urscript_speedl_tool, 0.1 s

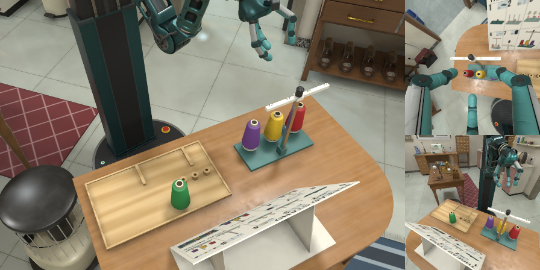R 193 554 748, 49 82 -28, -86 50 -3, 66, tips 0 -41 152, 36 21 152, -36 21 152. Camera 950, 1 77 63, 100 -1 0

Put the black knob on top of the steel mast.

speedl(in_tool([-0.025, 0.036, -0.059, 0.05, 0.04, 0.02]), a=5)
rq_move(142)
set_thumb([0.000, 0.000, 0.000])
set_index([0.000, 0.000, 0.000])
set_middle([0.000, 0.000, 0.000])
